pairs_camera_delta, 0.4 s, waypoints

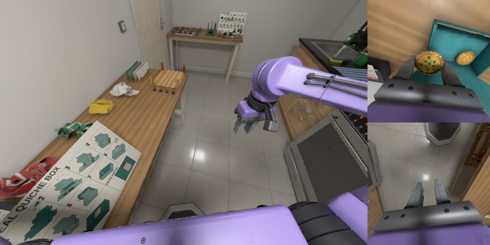R 214 25 447, 0 63 78, -99 9 -7, 30. L -584 556 264, -21 60 77, -5 78 -62, 65. Base. Camera 693, 0 -63 -78

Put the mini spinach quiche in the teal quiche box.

R: position x=+0 y=-1 z=+0 rotation rx=+0.0 ry=+0.1 rz=-0.1 | L: position x=-18 y=+58 z=-19 rotation rx=-0.4 ry=+0.2 rz=+0.1 grip=-1 | base forward=+0 left=+0 turn_left=-0.1
